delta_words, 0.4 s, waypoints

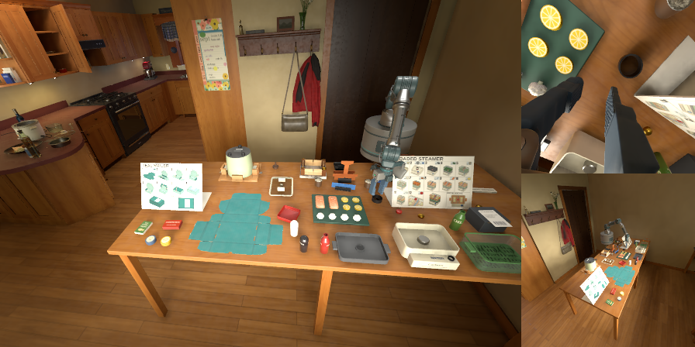R 628 834 1020, 0 100 0, 98 0 20, 40. Base. Camera 1730, -4 55 84, 100 7 0

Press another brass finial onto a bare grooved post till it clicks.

R right 132 down 1 near 59 cw 3 B500500500
